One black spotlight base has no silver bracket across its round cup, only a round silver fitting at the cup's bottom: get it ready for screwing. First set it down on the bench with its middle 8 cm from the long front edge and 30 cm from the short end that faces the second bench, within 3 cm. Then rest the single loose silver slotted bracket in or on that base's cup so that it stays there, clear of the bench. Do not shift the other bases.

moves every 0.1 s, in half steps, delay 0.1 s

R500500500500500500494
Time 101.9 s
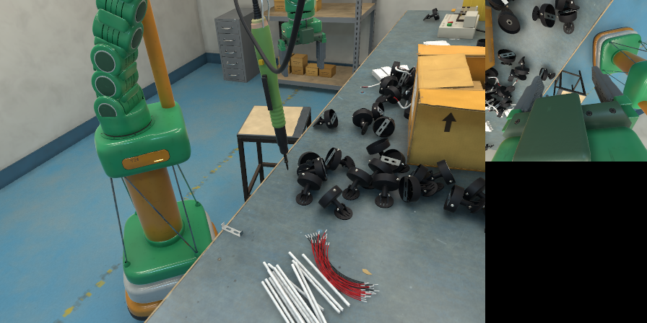C534 R531598500499600501403499476094e471500514

R514510497497496497500
R534528492490488494500
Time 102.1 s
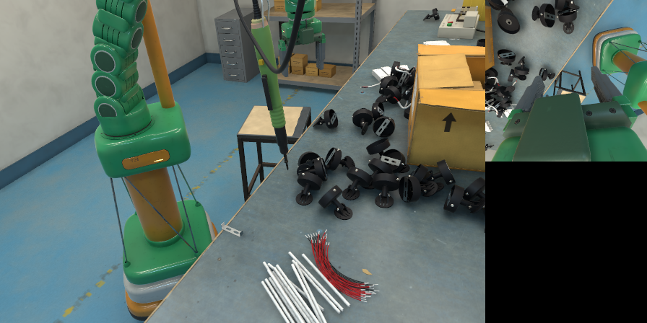C534 R531598500499600501403499476092e471500514

R550544490484482491500
R561552489480478490500
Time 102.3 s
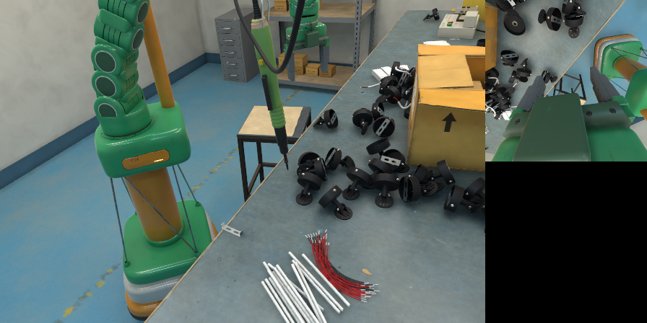C534 R534600499501600497404501472088e474502516

R566556487479476487500
R566558488479474487500
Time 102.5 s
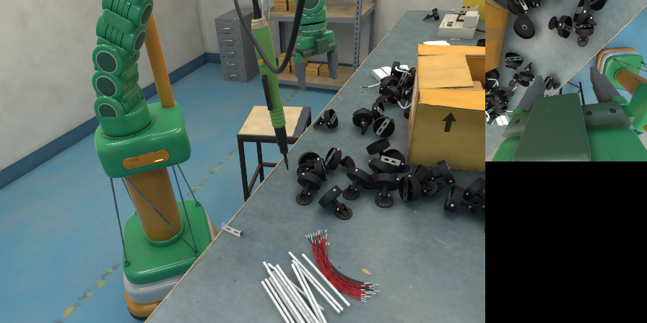C534 R541606498505599491407502464088e479507518

R566556488479474487500
R566554487479476487500
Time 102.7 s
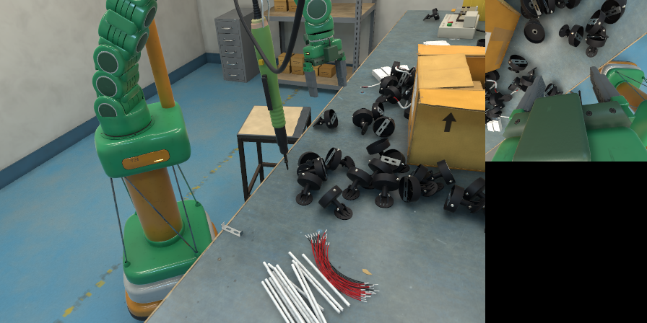C534 R548613496511598484411502455088e483512521

R566558488479476487500
R568562487480476485500
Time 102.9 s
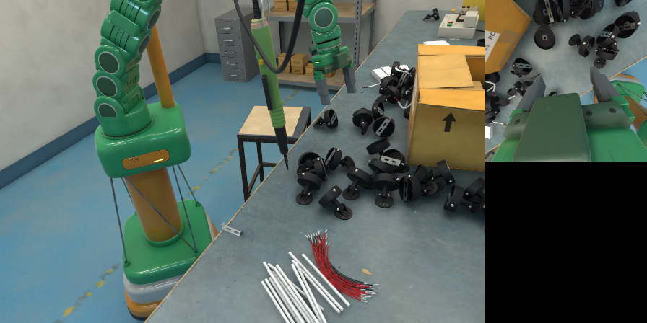C534 R557620495518595476417502445088e488517524

R569562485482476486500
R564568481483478489500
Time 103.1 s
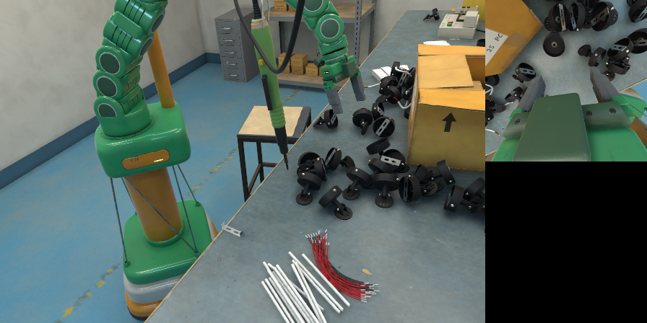C534 R565627493525593472422502438088e493524526

R553566483486484492500
R537554483492490492500
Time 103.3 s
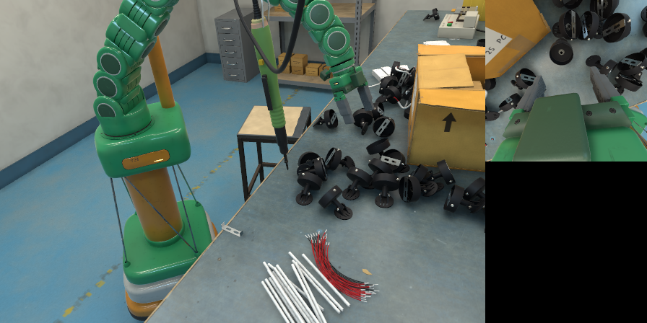C534 R571635491530590468427500432088e498531526

R522536490
R507516494499498497500
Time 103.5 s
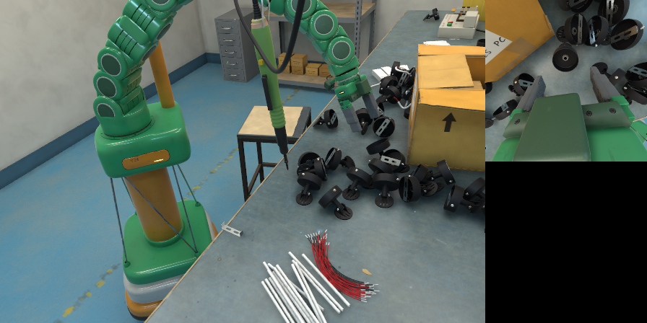C534 R575640489532589467429500430088e501537526

hold
hold
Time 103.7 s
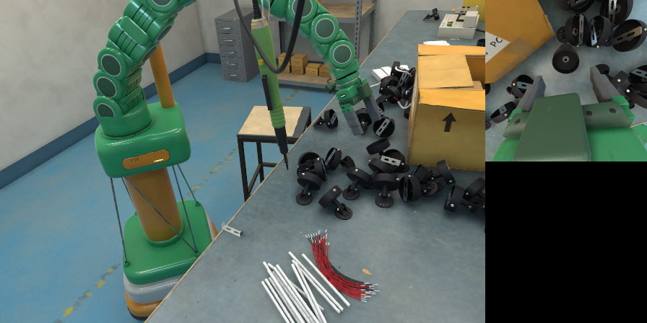C534 R575641489533588467429500429088e502539526

R503502499
R511520489
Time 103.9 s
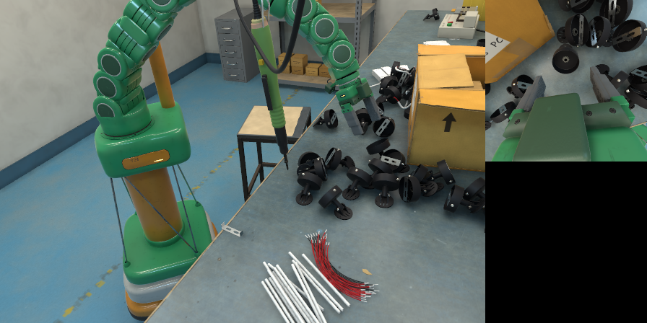C534 R575641489533588467429500429088e502539526

R518538482500502500500
R521546476
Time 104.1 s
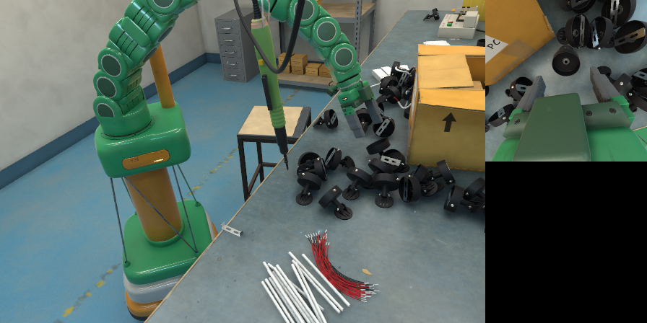C534 R577644487533588467429500430088e503540525

R521550476
R519550480
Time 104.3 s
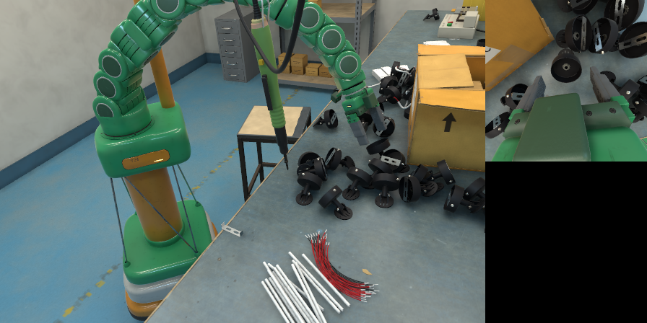C534 R579649485533588467428500430088e506545522

R518542484
R515536485
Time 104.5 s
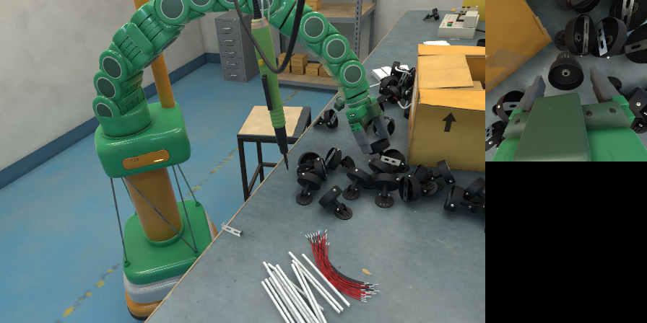C534 R581655483533589467428500430088e508551519

R510532487
R505520493
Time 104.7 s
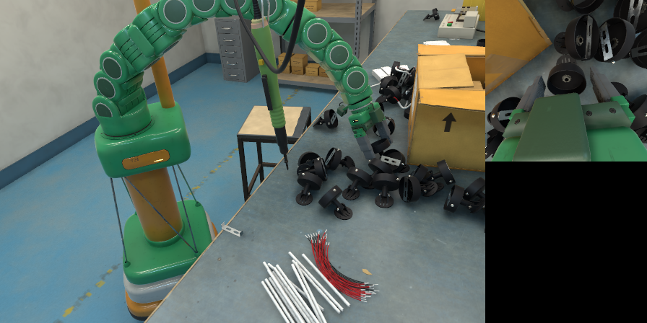C534 R583659481533588467428500430088e510555517

hold
R500500500
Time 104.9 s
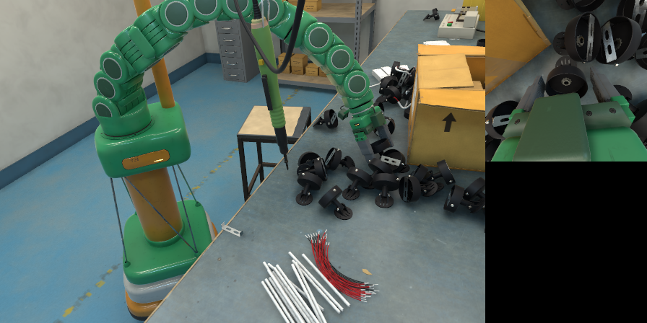C534 R583661480533588467428500430088e511557516

R500500500500502500460
R500500500500502500460
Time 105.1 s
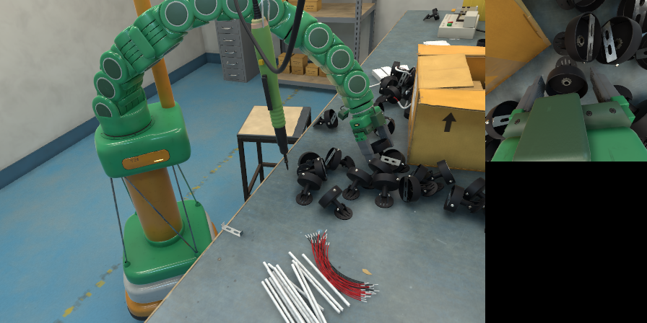C534 R584661480533588467428500430086e511557516

R500498500500500500460
R500498500500500500460
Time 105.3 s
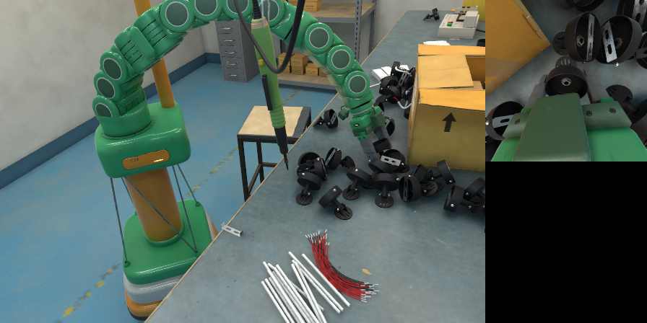C534 R584661480533588466428500431067e511557517

R500498500500500500490
R500498500500500500490
R500498500500500500490
hold
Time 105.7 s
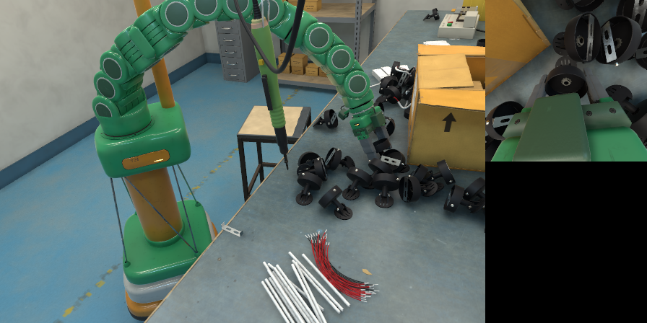C534 R584661480532588467428500431066e511557516

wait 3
R494468504
R490434509
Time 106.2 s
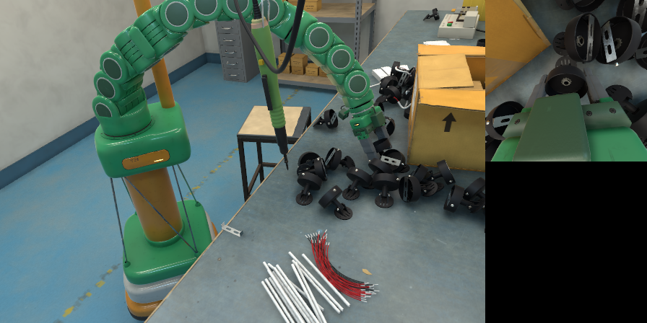C534 R584661480532588467428500431066e511557516

R486412514
R479404513
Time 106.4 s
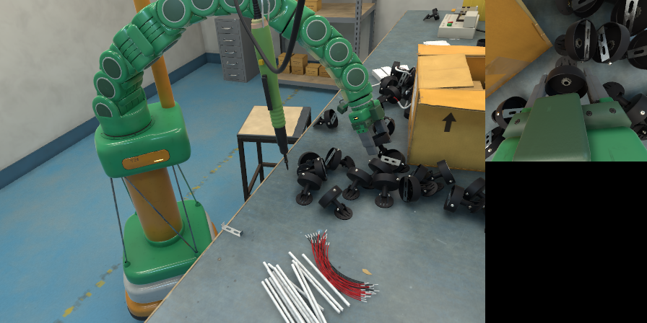C534 R582653481533588467428501430066e509551518

R459408500501500503500
R436426488503500503500
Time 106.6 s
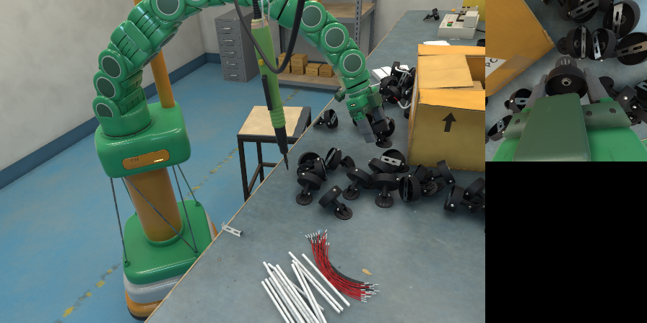C534 R580643483533588467428501430066e505543520

R416458472504502506500e445434475
R402490459505502509500
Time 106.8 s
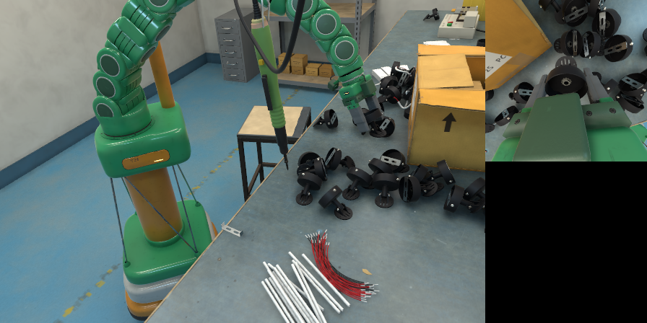C534 R574634482533589468428501430066e499534520

R399500456506502507500
R398502453504502506500
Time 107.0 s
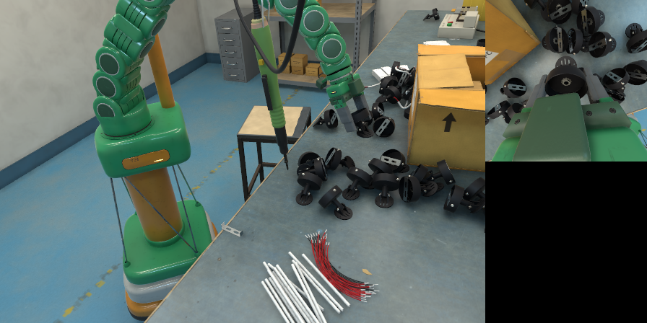C534 R566633479531590469428501430066e493529516

R396506454505502509500
R399502451506500507500
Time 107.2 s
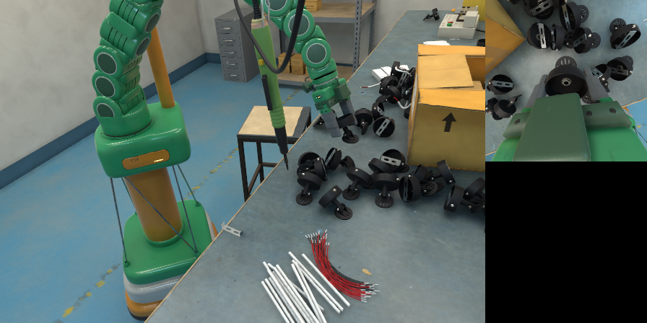C534 R552634473529591471428501431066e487525511

R398506453506500507500
R398504453506502507500
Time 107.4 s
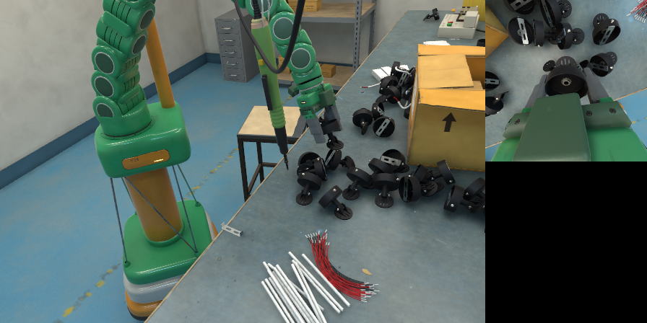C534 R541634468527592473428501431066e480522505

R398504453506502507500
R400504449506502507500
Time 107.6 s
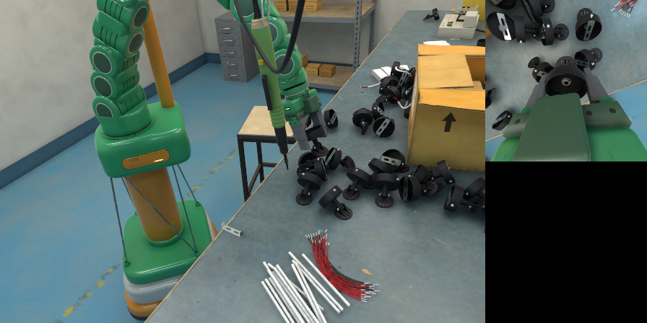C534 R530634463525593475428501431066e473519500

R401506448505502509500
R401504446505502509500
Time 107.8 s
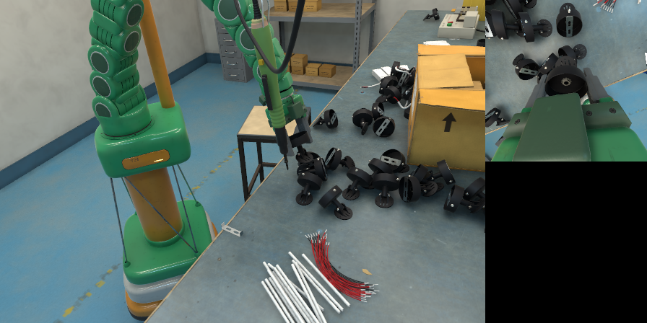C534 R519635457524594477427501431066e466518493

R405502441506500507500
R409502438506500507500
